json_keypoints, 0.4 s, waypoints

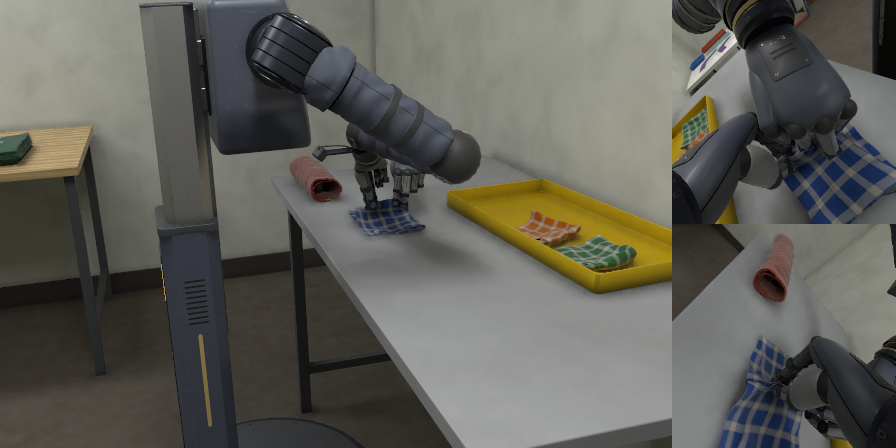R 321 159 46, 20 -1 -98, 22 97 4, 0, tips 14 36 125, 24 48 125, 7 52 127, -10 41 57, -22 42 51. L 385 144 46, -7 1 -100, 22 97 -1, 0, tips 16 -35 124, 24 -49 125, 6 -50 126, -10 -42 57, -22 -42 51. Base. Camera -169 -1355 530, 24 92 -32, 96 -27 -4
{"right": {"points": [296.2, 159.7, 163.8, 318.6, 149.0, 46.0, 323.0, 168.5, 46.8], "thumb": [13.9, 35.7, 125.0], "index": [23.6, 47.7, 124.9], "middle": [6.6, 51.9, 126.8], "ring": [-10.2, 41.4, 56.6], "little": [-21.9, 41.8, 51.1]}, "left": {"points": [393.0, 143.5, 165.9, 387.0, 153.9, 46.1, 382.5, 134.4, 46.3], "thumb": [15.8, -35.3, 124.3], "index": [23.8, -49.0, 125.3], "middle": [6.1, -49.7, 125.9], "ring": [-9.7, -41.6, 56.5], "little": [-21.9, -41.9, 51.2]}, "base": [0.0, 0.0, 0.000]}

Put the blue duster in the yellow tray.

{"right": {"points": [293.3, 159.6, 191.5, 317.7, 149.0, 74.1, 322.0, 168.5, 74.9], "thumb": [21.2, 79.2, 101.1], "index": [16.6, 27.6, 114.5], "middle": [3.5, 28.8, 112.4], "ring": [-10.2, 43.5, 55.6], "little": [-21.5, 41.8, 50.8]}, "left": {"points": [389.4, 144.5, 195.3, 387.5, 153.8, 75.2, 383.0, 134.3, 75.5], "thumb": [20.7, -77.3, 101.3], "index": [17.1, -28.8, 114.2], "middle": [3.9, -28.9, 112.6], "ring": [-10.7, -42.4, 55.7], "little": [-21.4, -41.2, 51.4]}}
